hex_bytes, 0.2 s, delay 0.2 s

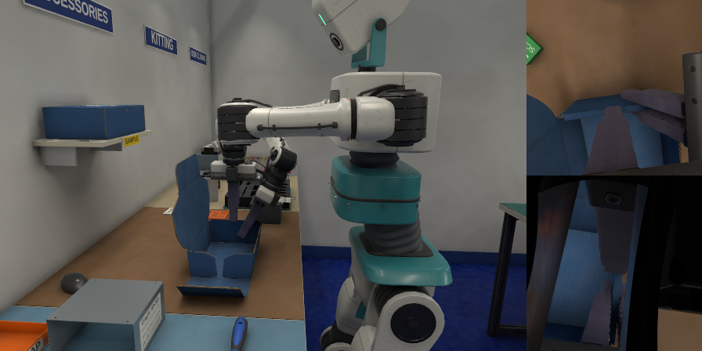R -60 410 1063, -47 88 4, 8 0 100, 9. L -87 359 1060, -2 100 2, 100 2 -8, 0. Base. Camera 449, 0 21 98, 100 -1 0

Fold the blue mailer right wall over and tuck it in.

7EB7FF82D800800800F2C7FE800808800800800FFA800800800
